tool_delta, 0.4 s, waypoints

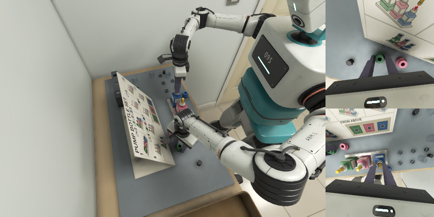R 69 604 573, 0 100 -1, -3 1 100, 25. L 74 728 298, 0 100 0, -73 0 68, 37. Base. Camera 754, -1 81 59, 100 1 0

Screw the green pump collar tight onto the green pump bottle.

R498502484500500497533 L499501474500500498492 B500500500
